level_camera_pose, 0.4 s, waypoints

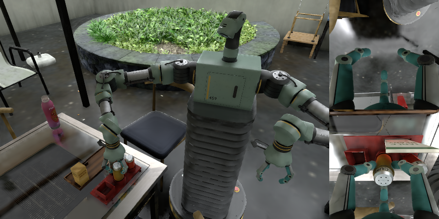R -225 816 689, 0 100 0, 90 0 44, 42, tips 0 -29 146, 24 13 146, -26 15 146. L 406 705 561, 0 100 0, 14 0 99, 70, tips 0 44 147, 37 -21 146, -37 -21 147. Base. Camera 1660, 0 57 82, 100 1 0
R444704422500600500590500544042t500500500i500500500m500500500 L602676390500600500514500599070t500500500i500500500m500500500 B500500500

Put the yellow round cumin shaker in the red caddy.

R444707422500600500590500543027t500515494i479490491m522490491 L602676390500600500514500599071
